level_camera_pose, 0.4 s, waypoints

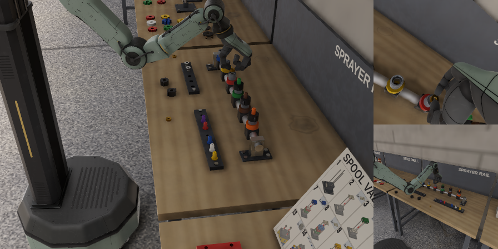R 172 762 1430, -17 99 -1, 98 17 5, 6, tips 22 37 129, 24 70 131, 8 54 76, -13 51 67. Base. Camera 1685, 0 58 82, 100 1 0
R543690608483599499598517505006t500500500i500500500m500500500r500500500 B500500500

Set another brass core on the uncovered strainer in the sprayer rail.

R543693607483599499598517504000t501505497i501495497m500500501
